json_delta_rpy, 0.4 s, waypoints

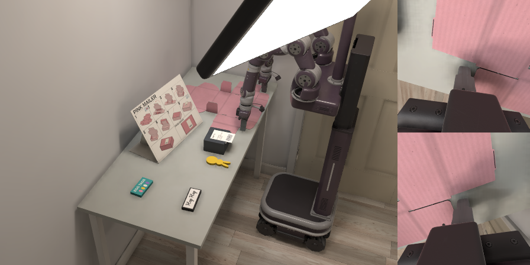R 363 -237 13, 1 -12 -99, -7 -99 12, 0. L 357 191 13, 0 12 -99, 10 -99 -12, 0. Base. Camera -172 2062 1461, 31 -73 -61, -92 -39 0

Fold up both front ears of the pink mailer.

{"right": {"position": {"x": -1.4, "y": 5.7, "z": -0.8}}, "left": {"position": {"x": -2.6, "y": -6.4, "z": 0.3}}}
